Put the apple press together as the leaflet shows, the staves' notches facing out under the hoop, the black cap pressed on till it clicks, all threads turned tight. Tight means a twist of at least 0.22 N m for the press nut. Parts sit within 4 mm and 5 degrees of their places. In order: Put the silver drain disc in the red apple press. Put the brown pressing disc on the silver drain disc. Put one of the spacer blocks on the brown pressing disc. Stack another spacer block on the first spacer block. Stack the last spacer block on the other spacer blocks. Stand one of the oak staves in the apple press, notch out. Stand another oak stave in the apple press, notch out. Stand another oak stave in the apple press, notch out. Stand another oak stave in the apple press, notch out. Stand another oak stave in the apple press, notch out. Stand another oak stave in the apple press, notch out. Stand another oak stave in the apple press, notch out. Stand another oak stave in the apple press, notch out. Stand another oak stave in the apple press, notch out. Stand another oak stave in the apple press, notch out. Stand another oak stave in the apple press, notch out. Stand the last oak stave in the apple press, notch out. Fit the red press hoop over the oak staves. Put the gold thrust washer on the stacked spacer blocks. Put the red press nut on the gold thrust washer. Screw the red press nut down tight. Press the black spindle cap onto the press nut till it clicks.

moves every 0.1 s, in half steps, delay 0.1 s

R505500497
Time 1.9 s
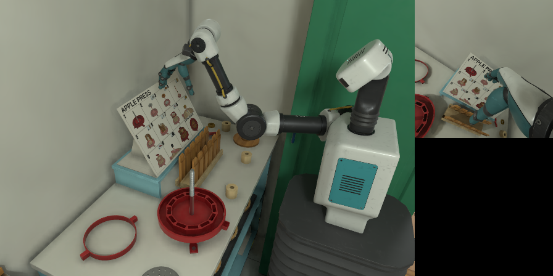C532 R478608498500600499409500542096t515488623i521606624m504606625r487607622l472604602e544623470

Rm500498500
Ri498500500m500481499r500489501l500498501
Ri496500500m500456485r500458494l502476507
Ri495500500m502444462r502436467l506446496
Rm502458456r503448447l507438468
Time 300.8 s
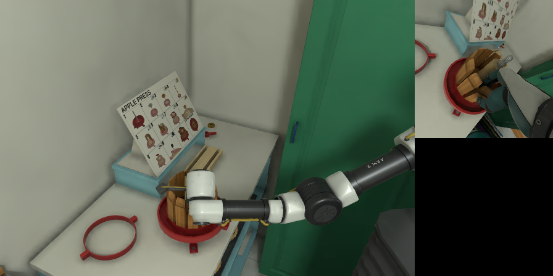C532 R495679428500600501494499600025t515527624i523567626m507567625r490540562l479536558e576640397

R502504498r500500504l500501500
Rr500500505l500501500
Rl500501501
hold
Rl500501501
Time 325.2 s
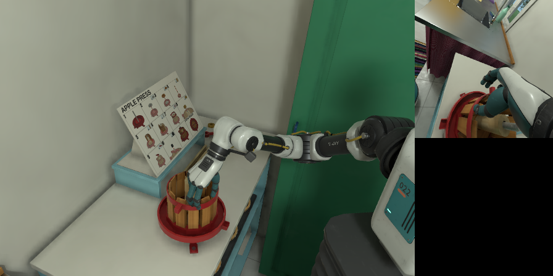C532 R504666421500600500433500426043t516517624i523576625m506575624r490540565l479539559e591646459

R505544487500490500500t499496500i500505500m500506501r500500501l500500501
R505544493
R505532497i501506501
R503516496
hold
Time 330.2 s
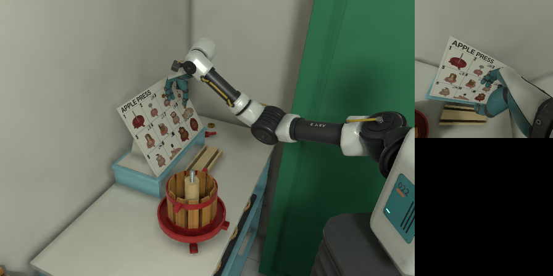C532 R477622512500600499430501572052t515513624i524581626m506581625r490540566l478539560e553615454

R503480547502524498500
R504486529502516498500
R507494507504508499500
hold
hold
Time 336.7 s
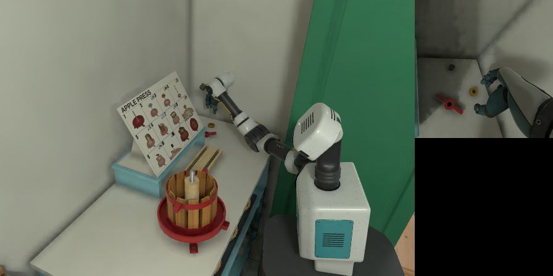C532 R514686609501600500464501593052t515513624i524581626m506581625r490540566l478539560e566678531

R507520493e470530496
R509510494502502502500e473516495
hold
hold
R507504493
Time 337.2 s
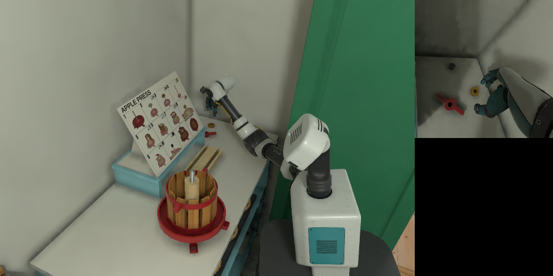C532 R514688609500600501465500594052t515513624i524581626m506581625r490540566l478539560e566685533

hold
hold
R507520504
R507536514
R509556526
R510566533498500502500
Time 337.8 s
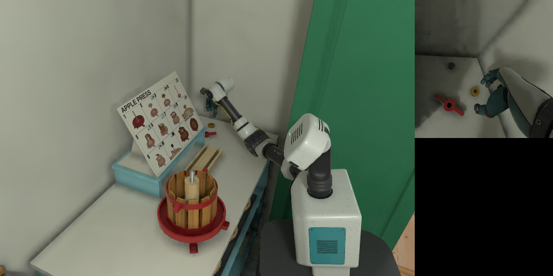C532 R514692612500600500465500594052t515513624i524581626m506581625r490540566l478539560e566686533

R509572535
R508566530
R508552520
R510534510
R510518502
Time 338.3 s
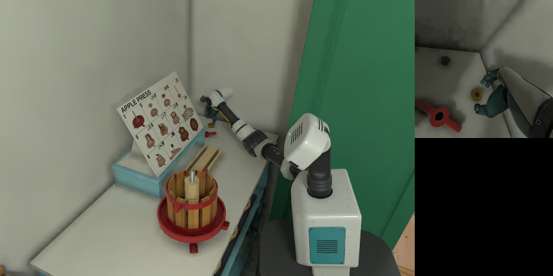C532 R514707621500600499465501594052t515513624i524581626m506581625r490540566l478539560e564685532

hold
hold
hold
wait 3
R512500492
hold
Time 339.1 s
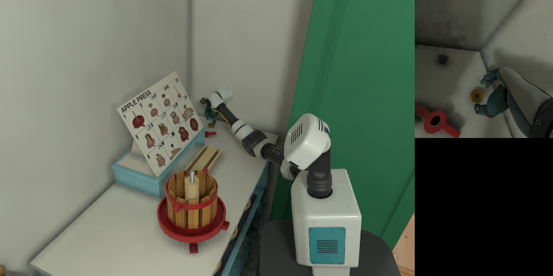C532 R514709622500600499465501594052t515513624i524581626m506581625r490540566l478539560e564685532

hold
hold
R510514490502502500500
R512528490
R512534490
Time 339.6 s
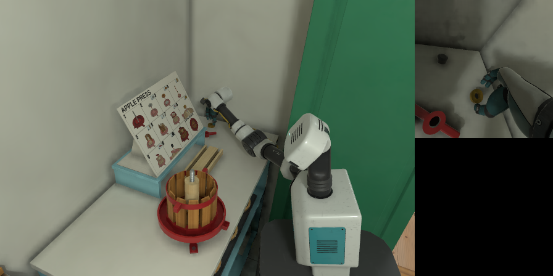C532 R515711622500600500465500594052t515513624i524581626m506581625r490540566l478539560e565687532

R512528492
R510516490
hold
R510500490
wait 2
R510502490t500506500i500495500m500495500
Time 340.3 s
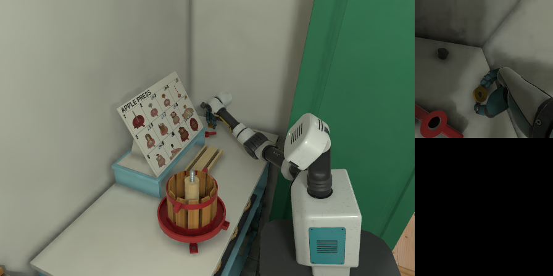C532 R515715623500600500465500594052t515514624i524581626m506581625r490540566l478539560e566688532

hold
Ri500495500m500495500
R510502490500502500500t500504500i500494500m500495500
Rt500504500i500494500m500495500
Ri500494500m500495500
Rt500504500i499493500m500495500
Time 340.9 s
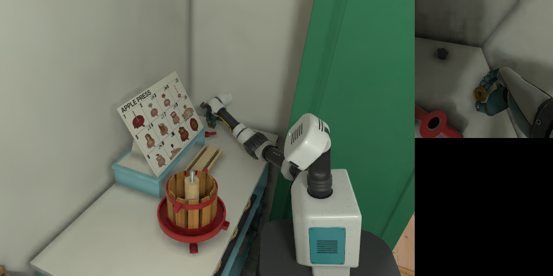C532 R515715623500600500466500594037t515521624i524574626m506572625r490540566l478539560e566689532

Rt500504500i499493500m500495500
Rt500499500i500495499m501500500
Rt501505499i500496499m500498499
Rt501511497i499494498m500496498r500500497l501500497
Rt501517496i499493498m500494498
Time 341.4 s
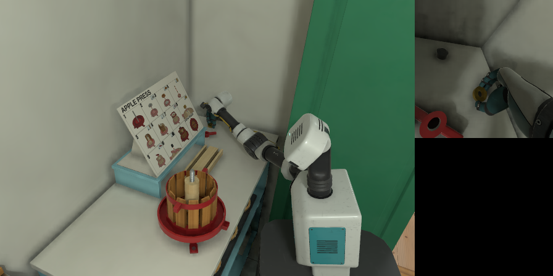C532 R515715623500600500466500594033t515521624i524570626m506569625r490540566l478539560e566689532

Rt501515497r500500497
Rt501513497i499494499l502498499
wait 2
Rl501499500
Rl501499501
Ri500496499
hold
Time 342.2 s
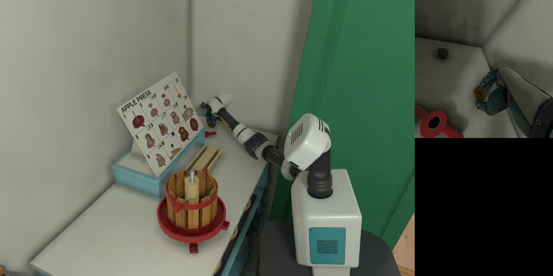C532 R515715623500600500466500594031t515524624i524571626m506569625r490540563l480537557e566689532

hold
hold
hold
R510480490
R511456488
R514430482l500499500
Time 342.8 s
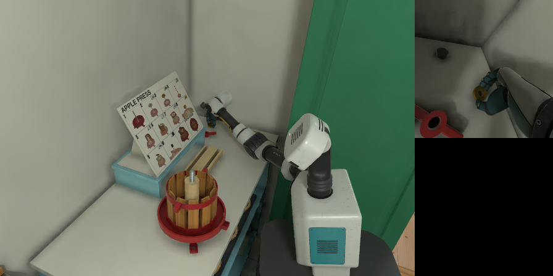C532 R515713623500600500465500594031t515524624i525571625m506569625r490540563l481536557e565687532

R518416473
R524400462
R525386454
R527378448
R525378448
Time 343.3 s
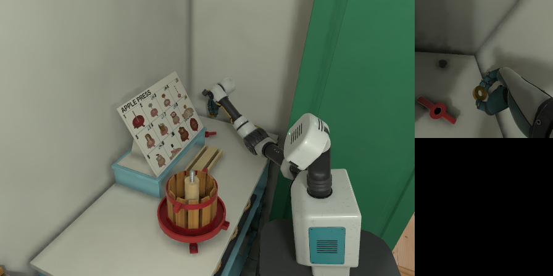C532 R518690616500600500466500594031t515524624i525571625m506569625r490540562l480535557e565681533

R524384450
R521398455
R517420465
R513446474
R509474484
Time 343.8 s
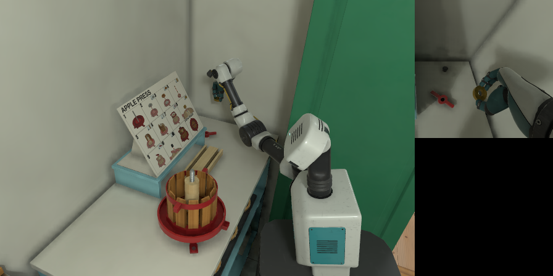C532 R522665607500600500466500594031t515524624i525571625m506569625r490540562l480535557e558670532

hold
hold
hold
hold
R505500495
R507490495e485484491
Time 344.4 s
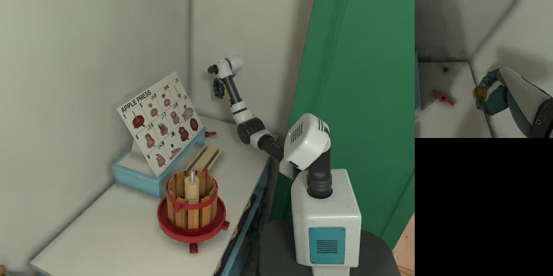C532 R522663606500600500466500594031t515524624i525571625m506569625r490540562l480535557e558669531

R507476493502500502500e488468487
R509458494e491448486
R509448494500500502500e487434481
R507438493500500502500e484418478
R505442493e484422478
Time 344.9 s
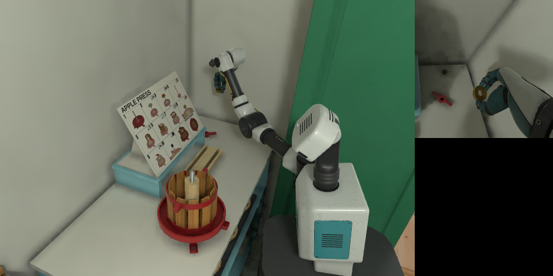C532 R523652606499600500466499594031t515524624i525571625m506569625r490540562l480535557e559657530

R502452492e485430481
R503462495e489438482
R503464495e491440484
R505458495e489434482
R505458493e489436484
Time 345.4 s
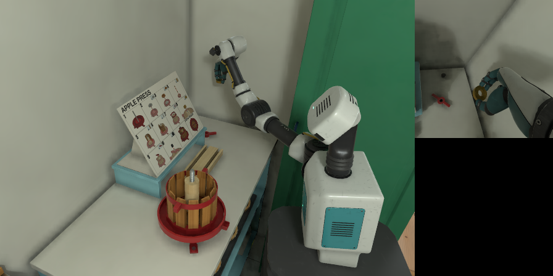C532 R523640606499600500465500594031t515524624i525571625m506569625r490540562l480535557e560643527

R505462493e489438484
R504466493e489440484
R504472493500500500500e489444484
R504482493e493458486
hold
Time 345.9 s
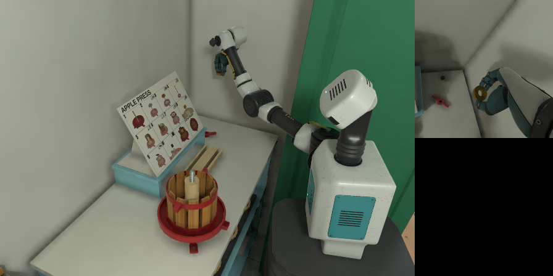C532 R522632606500600500465500594031t515524624i525571625m506569625r490540562l480535557e561633526

R505502493500502500500
hold
R505500493
hold
hold
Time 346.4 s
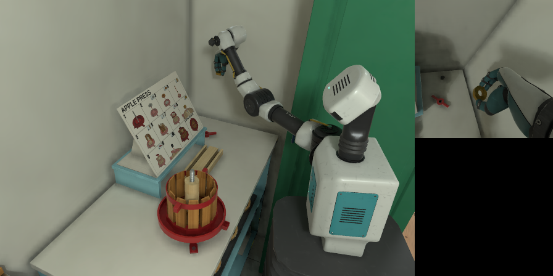C532 R522632606500600500466500594031t515524624i525571625m506569625r490540562l480535557e561633526

B502506502
B506519508
B511534514
B515547519
B517554522
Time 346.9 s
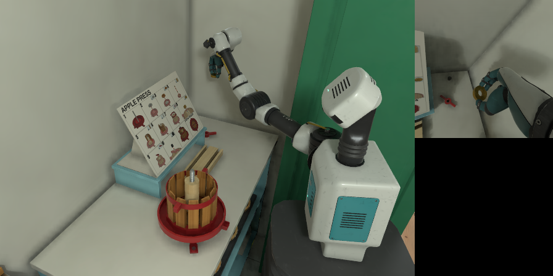C532 R510632593500600500462500593031t515524624i525571625m506569625r490540562l480535557e551633513

B518556522
B517551520
R517504505 B513541516
B508526511
hold
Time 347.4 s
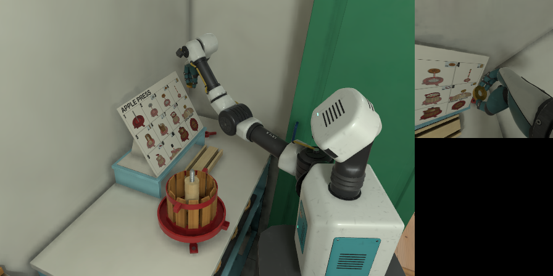C532 R487631563500600500457500590031t515524624i525571625m506569625r490540562l480535557e534632489

hold
hold
hold
hold
hold
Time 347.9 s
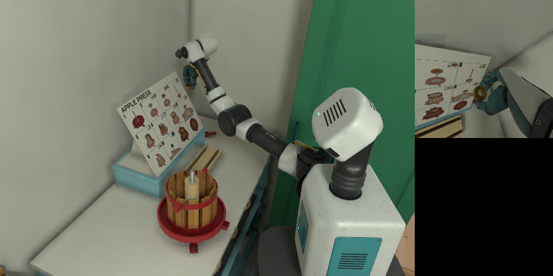C532 R487632564500600500457500590031t515524624i525571625m506569625r490540562l480535557e533632488

hold
hold
hold
hold
R498504471499488504500
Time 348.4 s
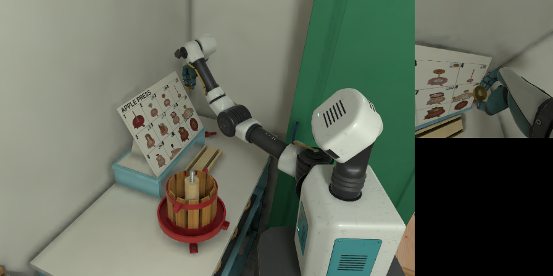C532 R487632564500600500457500590031t515524624i525571625m506569625r490540562l480535557e533632488

R488510447501472506500
R479516422500456508500
R476518407500446510500
R475518387500434510500
R482516374498428508500
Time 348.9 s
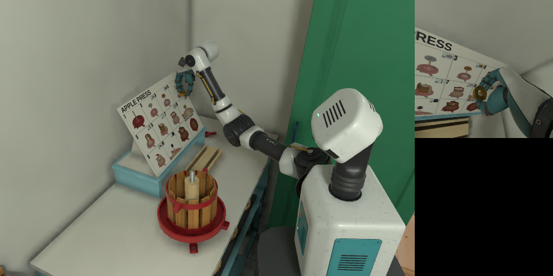C532 R480635546494600500426496567031t515524624i525571625m506569625r490540562l480535557e543648494

R494510366497426505500
R504506364496428501500
R513506364496430499500
R515506364498432500500
R519506365498434500500
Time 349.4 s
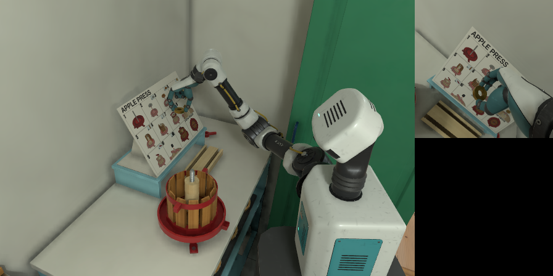C532 R480638512496600496401497513031t515524624i525571625m506569625r490540562l480535557e560650501

R523508364498434500500
R529512365500436500500
R532516368502440500500
R536518369502442502500
R537520367502442502500
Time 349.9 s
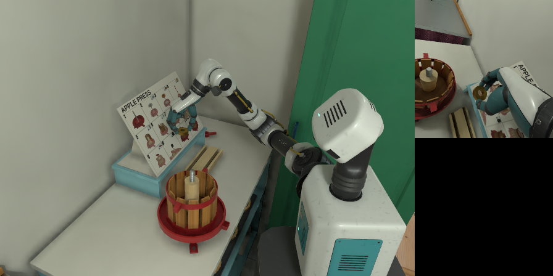C532 R485642479500600497408499460031t515524624i525571625m506569625r490540562l480535557e565650502

R538522369502444502500
R533520374502446502500
R530518392502454500500
R523514413502464500500
R519516447500478500500
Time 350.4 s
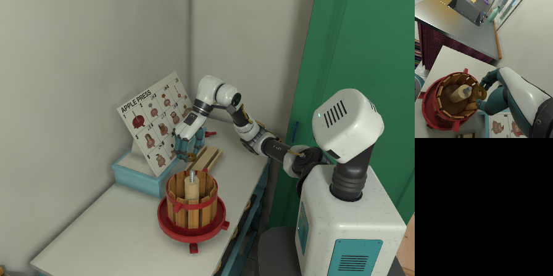C532 R492647451500600500432500426031t515524624i525571625m506569625r490540562l480535557e553659495

R513520474500488502500
R509516496
hold
hold
hold
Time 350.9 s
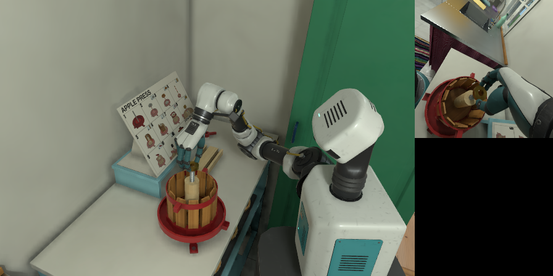C532 R493650448500600500436500423031t515524624i525571625m506569625r490540562l480535557e554661495

hold
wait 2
R506500501
R506504501
R505506503502500500500
R505508505
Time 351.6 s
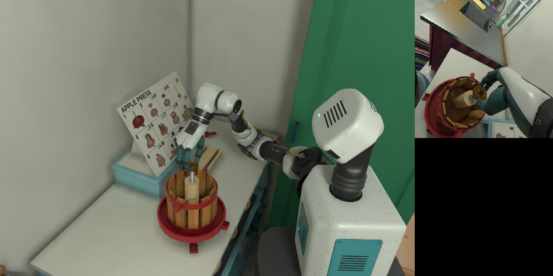C532 R493651448500600500436500423031t515524624i525571625m506569625r490540562l480535557e554662495

R505508505502500500500
R505510503
R506510501
R506510499
R506508499502500502500
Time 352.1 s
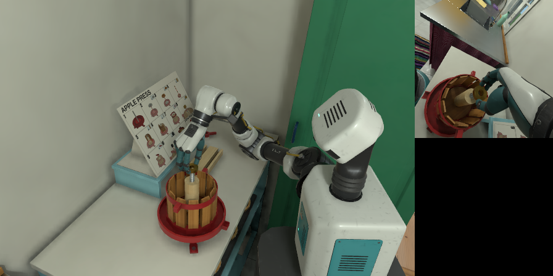C532 R493653449500600501437501423031t515524624i525571625m506569625r490540562l480535557e556662495

R506508501
R508506502
R508504502
hold
hold
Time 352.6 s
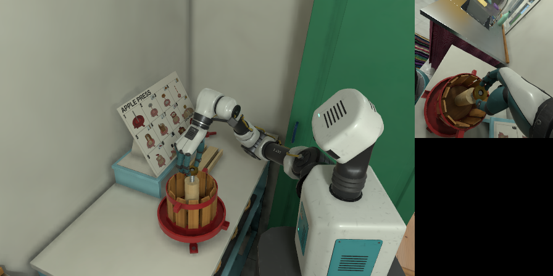C532 R493655449500600501437501423031t515524624i525571625m506569625r490540562l480535557e558663496

R506518501
R508536502
R508538502
R508528502
R508520502
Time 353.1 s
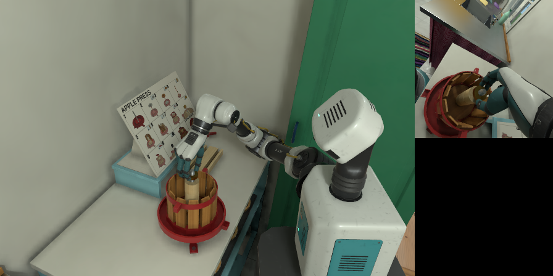C532 R493661449500600501437501423031t515524624i525571625m506569625r490540562l480535557e563663498

R508518502500502500500
R508510502
hold
hold
Rt500506499i500498500m500497499
Rt500499500i500499500m500499500
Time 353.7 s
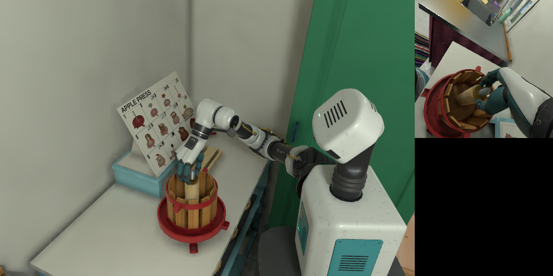C532 R493664448500600501436501423031t515524624i525571625m506569625r490540562l480535557e565663498

Rt500498500i500502500m500502500
Rt500496500i500505500m500504500
Rt500491500i500511500m500512500r500500501l500501501
Rt500491500i499508500m500510500r500500502l499502502
Rt500494500i499504500m500508500
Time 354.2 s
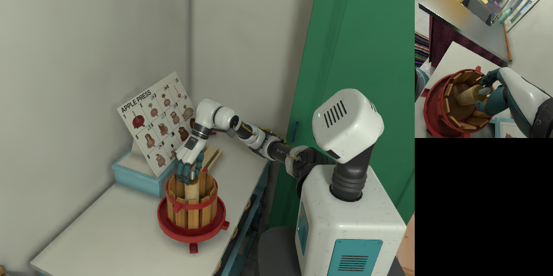C532 R493664448500600501436501423041t515519624i525576625m506573625r490540563l480536557e565663498

Rm500502500r500500502l500502501
Rr500500502
Rl500501500
hold
Rl500501500
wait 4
R510490502
R513476498
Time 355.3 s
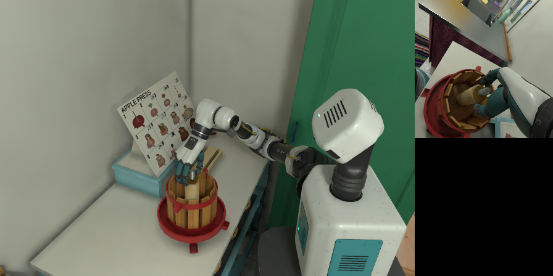C532 R493664448500600501436501423053t515513624i524580625m507581625r490540566l479539559e565663498

R520464492
R530462482
R533466480
R530474482
R523484488
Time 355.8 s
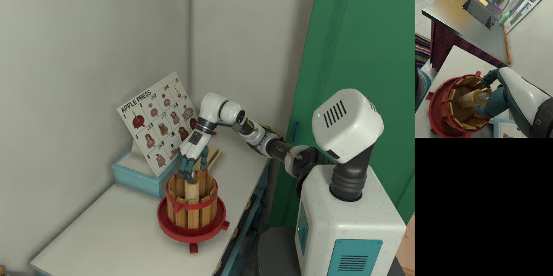C532 R497656445500600502436501423053t515513624i524580625m507581625r490540566l479539559e563659499

hold
hold
R508500502
hold
hold
Rt500497501i499504501m499495498
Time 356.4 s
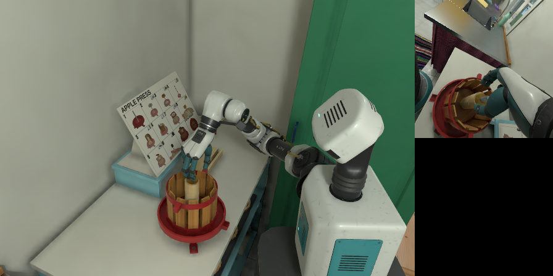C532 R499655444500600501436501423053t515513624i524580625m507581625r490540566l479539559e563658499

Rt500490501i497512501m498482489
Rt500481501i494520500m499469471
Rt500479499i494520498m500469458
Rt500485498i494513497m502484464
Rm501494479
